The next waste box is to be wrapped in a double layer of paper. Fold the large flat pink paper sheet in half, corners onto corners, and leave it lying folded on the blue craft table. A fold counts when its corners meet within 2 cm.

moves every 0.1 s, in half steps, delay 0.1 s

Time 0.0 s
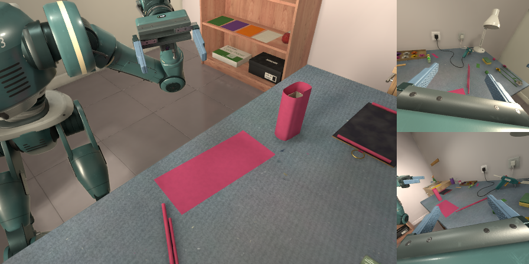C541 R407590313600508499499510401110e316646341 L488569376525529408403507476110e476623455

hold
L506512499503498502500
L517530498506494505494
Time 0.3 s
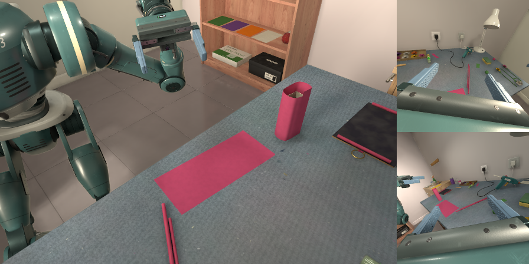C541 R407590313600508499499510401110e316646341 L488570376525529408403507476110e476623455

L531554496512488507500
L540576493519484512495
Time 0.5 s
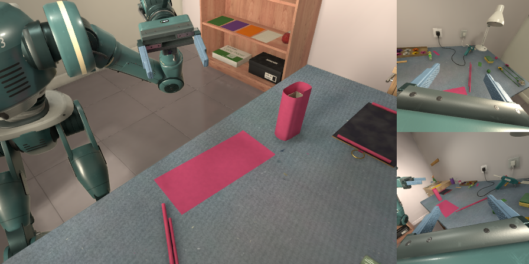C541 R407590313600508499499510401110e316646341 L490574376528532410404506473104e474624456

L548596493524480515500
L552610494530476517495
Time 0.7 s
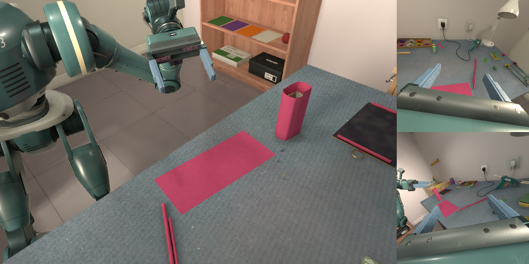C541 R407590313600508499499510401110e316646341 L495583375532541414406503467099e472625457

L551616496531474518500
L544618498530476517500
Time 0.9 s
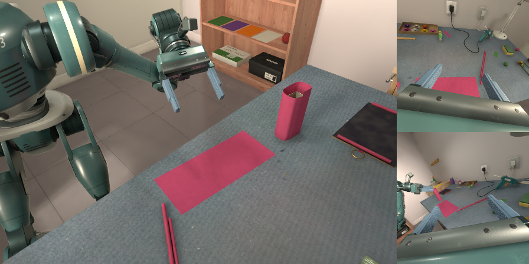C541 R407590313600508499499510401110e316646341 L501596374536553423409501458094e470626460

L536622502528478516500
L526622505524480515500
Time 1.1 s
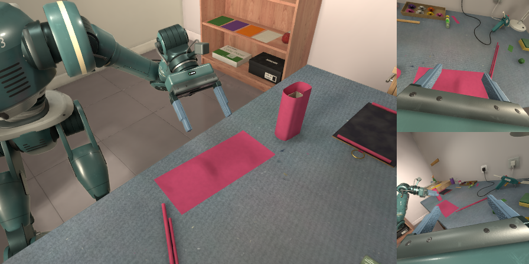C541 R407590313600508499499510401110e316646341 L506610374538564433413500450094e468626462

L518610503517484510500
L511594498511490506500
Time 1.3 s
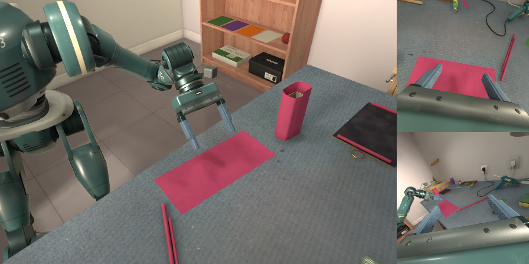C541 R407590313600508499499510401110e316646341 L508623374539571441417499444094e466627463

L505570496
L502548497502500501500
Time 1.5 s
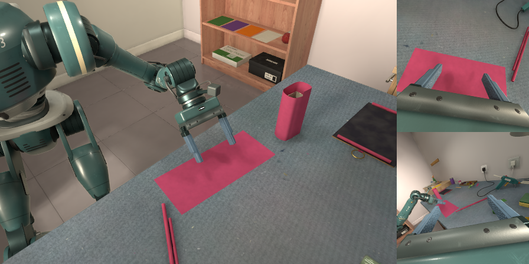C541 R407590313600508499499510401110e316646341 L509633374539574445419500442094e463629464

L501526498
L501510498
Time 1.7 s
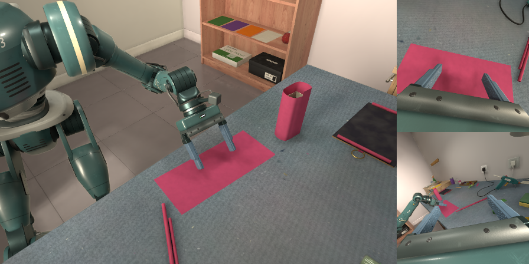C541 R407590313600508499499510401110e316646341 L510637374539574445419500442094e461630464

hold
hold
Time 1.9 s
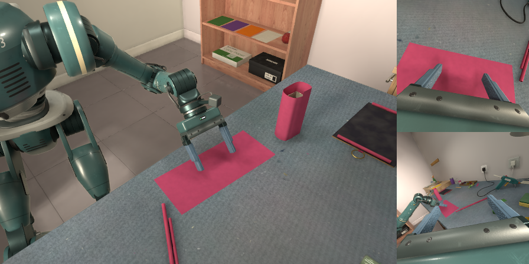C541 R407590313600508499499510401110e316646341 L510638373539574445419500442094e460630465

L499512502
L497526500
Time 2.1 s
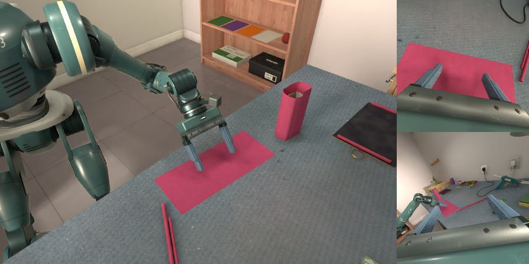C541 R407590313600508499499510401110e316646341 L510638373539574445419500442094e460630465

L498528499
L500522500
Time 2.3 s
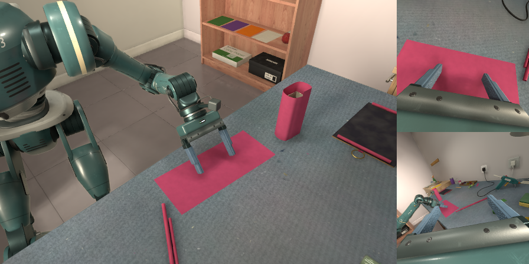C541 R407590313600508499499510401110e316646341 L509641373539574445419500442094e459631465

L500516500
L500516500
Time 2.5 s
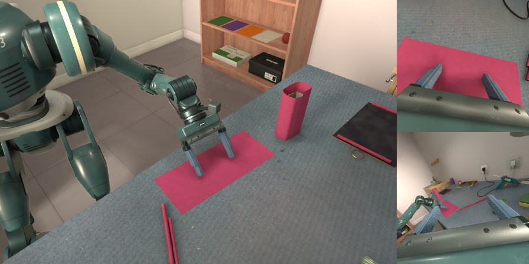C541 R407590313600508499499510401110e316645341 L510642373539573444419500442094e458632465

L500520500
L500524500
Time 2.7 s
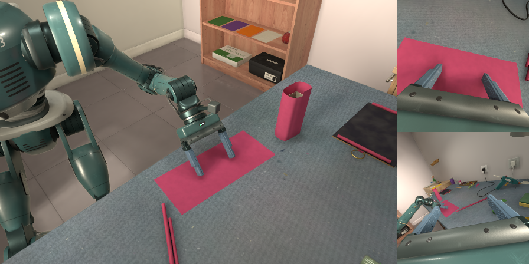C541 R406590313600507499499510401110e316645341 L510642373540573444419500442094e457632465

L500526500
hold
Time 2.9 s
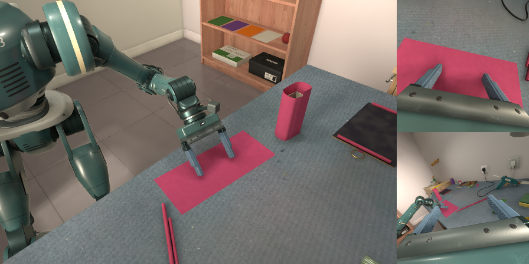C541 R406590313600507499499510401110e316645341 L510642373540572444419500442094e456632466

hold
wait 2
L500520500
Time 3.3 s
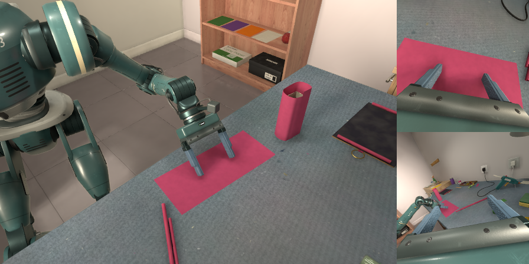C541 R406590313600507499499510401110e316646341 L510642373540572443419500442094e456632466

L500516500505500504500
L500514500
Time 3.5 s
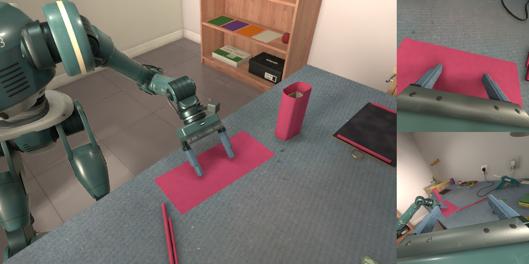C541 R406590313600507499499510401110e316646341 L510642373540572444419500442094e456632466

hold
hold
hold
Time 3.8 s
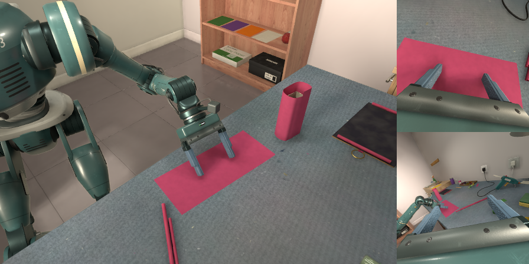C541 R406590313600507499499510401110e316646341 L510642373540573444419500442094e457632466

hold
L500510500
L500506500502500504500
hold
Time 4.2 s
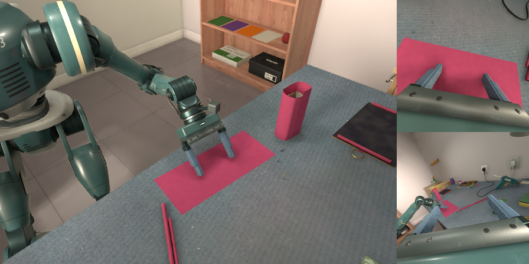C541 R407590313600508499499510401110e316646341 L510642373539573444419499442094e457632465

hold
hold
hold
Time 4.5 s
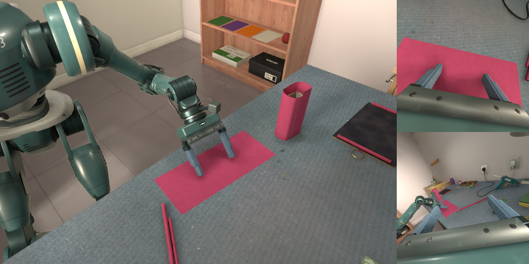C541 R407590313600508499499510401110e316646340 L510642373539573444419499442094e457632465

hold
L500508500502500501500
L500508500502500501494
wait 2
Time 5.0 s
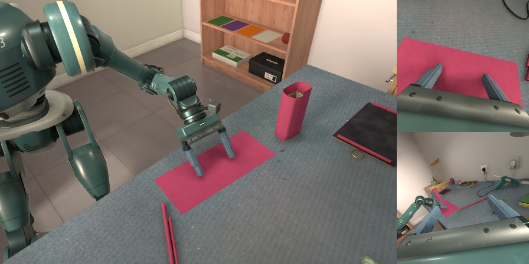C541 R407590313600508499499510401110e316645341 L509642373539573444419499442091e457632465

hold
L500508500502500501493
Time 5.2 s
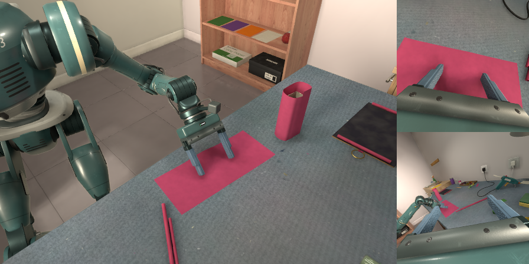C541 R407590313600508499499510401110e316646341 L510642373539573444419500442089e457632465

hold
hold
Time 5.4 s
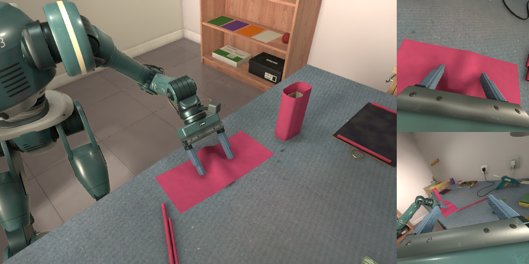C541 R407590313600508499499510401110e316646341 L510642373539573444419500442082e457632465

hold
L499508502502500501494
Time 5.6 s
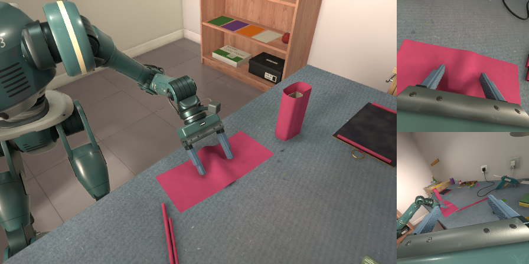C541 R407590313600508499499510401110e316646341 L510642373539573444419500442082e457632465

hold
hold
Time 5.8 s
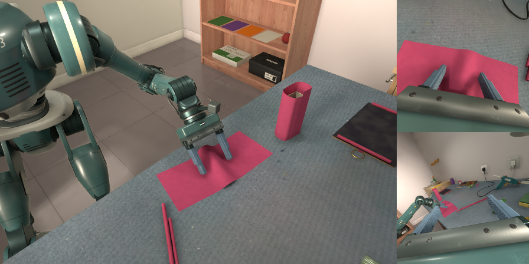C541 R407590313600508499499510401110e316646341 L510642373540573444419500442076e457632465

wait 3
L502504501502500501493
L502498501502500501490
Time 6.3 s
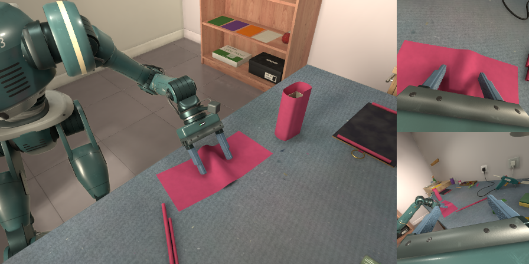C541 R407590313600508499499510401110e316646341 L510642373540573444419500442076e457632465

L500494500502500501490
L500492500502500501490
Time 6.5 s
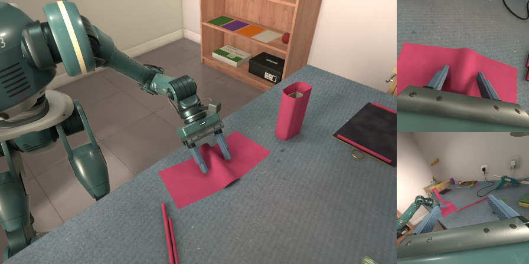C541 R407590313600508499499510401110e316646341 L510642374539573445419500442062e457632465

L500492500
L500492500500500500490
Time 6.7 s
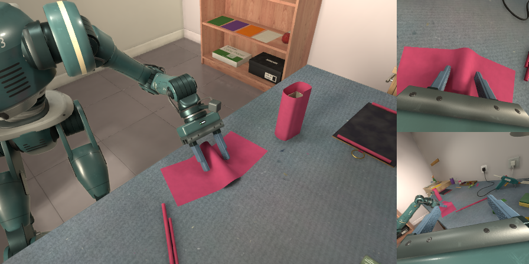C541 R407590313600508499499510401110e316646340 L510641374539574445419500442057e458632465

L500492500
L500492500500500500490
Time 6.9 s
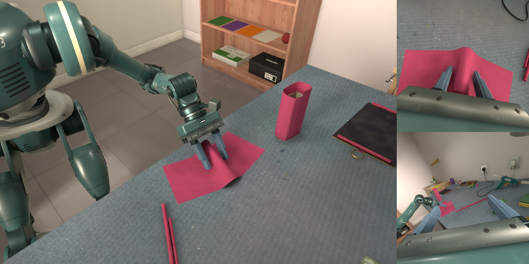C541 R407590313600508499499510401110e316646340 L510640374539574445419500442047e459631465

L500490500500500500490
L500490500500500500490
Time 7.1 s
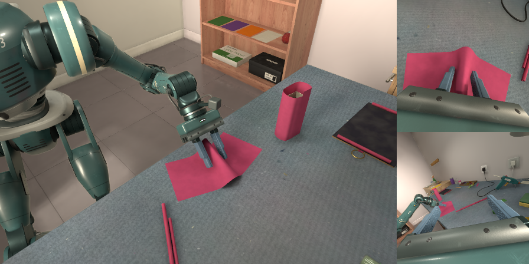C541 R407590313600508499499510401110e316646340 L510639374539574445419500442037e459631465

L500488500500500500490
L500488500500500500490
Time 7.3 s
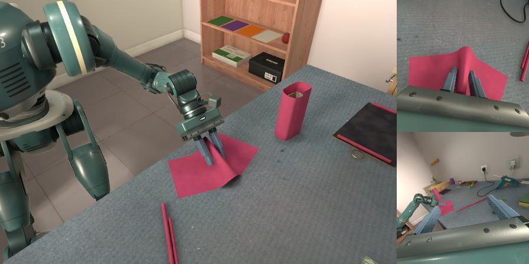C541 R407590313600508499499510401110e316646340 L510638374539574445419500442027e460631465

L500486500500500500490
L500484500500500500491
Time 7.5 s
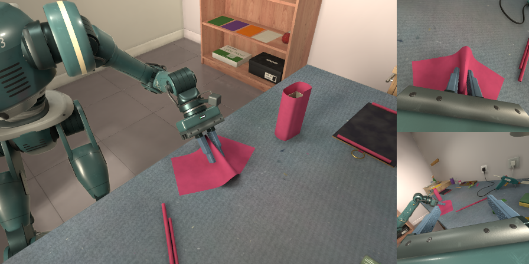C541 R407590313600508499499510401110e316646341 L510637374539574445419500442017e461630465

L500484500500500500492
L500484500500500500495
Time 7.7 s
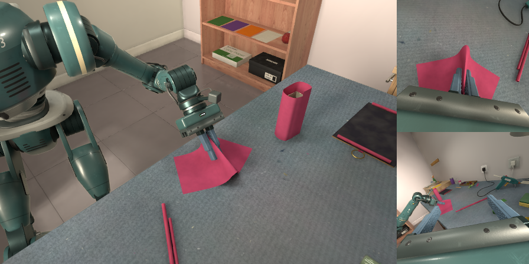C541 R407590313600508499499510401110e316646341 L510635374539574445419500442008e462630464

L500484500
L500482500
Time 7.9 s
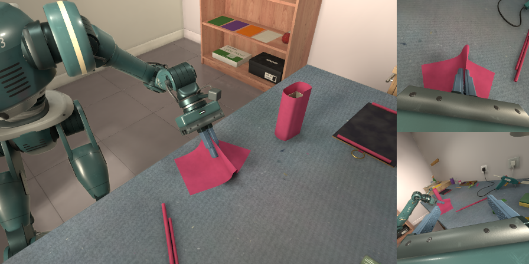C541 R407590313600508499499510401110e316646341 L510633374539574445419500442002e462629464

L500474500
L503466500502500497500
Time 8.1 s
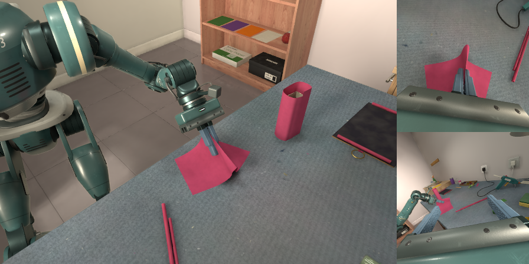C541 R407590313600508499499510401110e316646341 L509631374539574445419500442002e464629464

L503464500510500487500
L501466498516500479500
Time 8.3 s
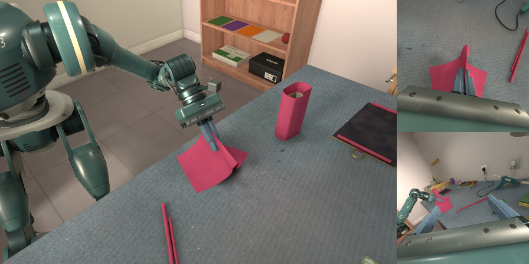C541 R407590313600508499499510401110e316646341 L510627374541574446419503442002e466627463

L504466498518500476500
L507464498518500473500
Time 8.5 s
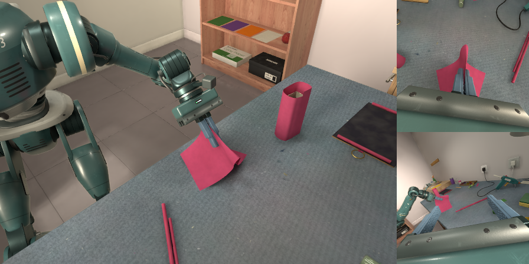C541 R407590313600508499499510401110e316646341 L510623373547573451419514442002e470624462

L511464498519500472500
L512464497519500472500
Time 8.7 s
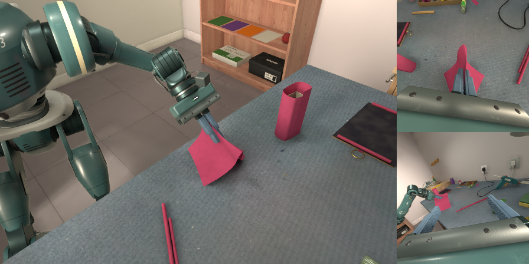C541 R407590313600508499499510401110e316646341 L511619373555571456421526444002e475619462

L515466496520500473500
L520468497520500473500
